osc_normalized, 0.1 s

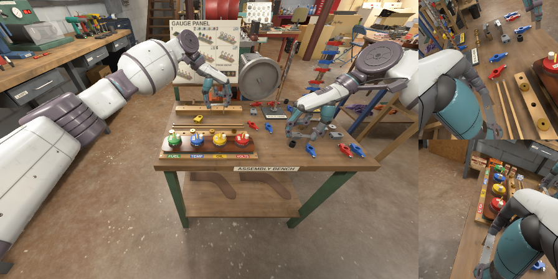R 653 -312 110, -20 6 -98, 18 98 2, 35, tips 21 19 153, 21 95 154, 9 54 83. L 859 -36 106, -21 -4 -98, -12 99 -2, 35, tips 21 -20 153, 22 -95 154, 9 -54 83. Base. Head 0 43. Camera 262 -1 449, 73 0 -68, 0 -100 0

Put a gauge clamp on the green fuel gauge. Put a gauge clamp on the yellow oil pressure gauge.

[0.015, 0.088, 0.080, 0.001, -0.002, -0.115, 0.66, 0.000, 0.000, 0.000, 0.000, 0.000, 0.000, -0.001, 0.001, -0.010, -0.061, 0.068, 0.054, 0.003, -0.004, 0.140, 0.67, 0.000, 0.000, 0.000, 0.000, 0.000, 0.000, 0.000, 0.000, 0.000, 0.000, 0.000, 0.000, 0.000, 0.000]
